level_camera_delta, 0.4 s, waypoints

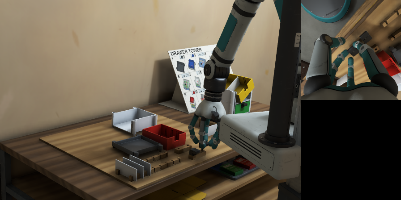R 224 584 1523, -6 100 -7, -59 2 81, 54, tips 0 -37 147, 20 -6 153, 20 28 147, -21 28 147, -15 -2 150. Base. Camera 1447, 1 28 96, 100 -5 0

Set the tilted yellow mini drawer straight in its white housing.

R500508500500500500501t500500500i490501496m499499500r500500500l509500496 B500501500
